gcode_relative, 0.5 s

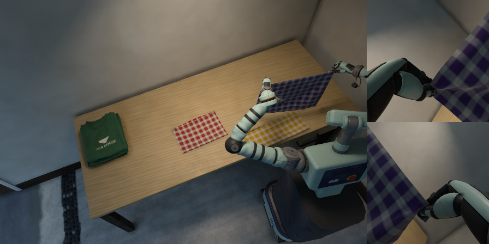R 513 -145 1200, 44 23 -87, 77 40 50, 0, tips 12 37 105, 18 42 105, 2 42 107. L 506 251 1201, 48 -14 -87, -83 23 -50, 0, tips 12 -36 104, 18 -41 105, 3 -36 104. Base. Camera -332 757 2394, 51 -1 -86, -18 -98 -9

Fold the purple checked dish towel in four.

T1 G91 G1 X1.1 Y0.2 Z1.4
T2 G91 G1 X-0.2 Y0.3 Z-0.4
